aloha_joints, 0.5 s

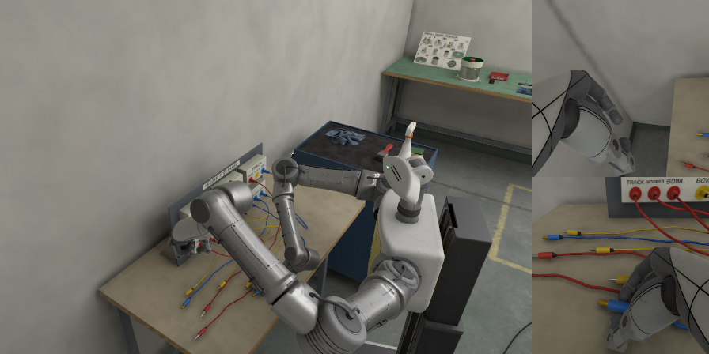R joints 91 25 -100 120 -149 87 -9, 507 55 3, 30 51 -81, 86 -51 0, 9, tips 17 33 121, 18 69 123, 7 47 80, -11 43 71. L joints 115 87 -80 87 -84 83 -134, 602 350 462, 5 -17 -98, -96 -29 0, 10, tips 17 -32 122, 18 -70 124, 7 -47 80, -11 -43 71. Torso joints 655. Base. Camera 245 1027 1171, 20 -81 -54, -97 -24 1
[2.008, 1.521, -1.403, 1.524, -1.465, 1.447, -2.334, 0.10, 0.017, -0.032, 0.122, 0.018, -0.070, 0.124, 0.007, -0.047, 0.080, -0.011, -0.043, 0.071, 1.581, 0.429, -1.749, 2.100, -2.595, 1.516, -0.165, 0.09, 0.017, 0.033, 0.121, 0.018, 0.069, 0.123, 0.007, 0.047, 0.080, -0.011, 0.043, 0.071, 0.655, 0.000, 0.000, 0.000]

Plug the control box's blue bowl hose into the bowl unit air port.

[2.008, 1.520, -1.403, 1.521, -1.465, 1.447, -2.336, 0.10, 0.016, -0.032, 0.122, 0.018, -0.069, 0.124, 0.007, -0.047, 0.081, -0.011, -0.044, 0.072, 1.577, 0.427, -1.753, 2.096, -2.600, 1.514, -0.165, 0.00, 0.018, 0.038, 0.122, 0.020, 0.062, 0.124, 0.007, 0.047, 0.080, -0.011, 0.043, 0.072, 0.655, 0.000, 0.000, 0.000]
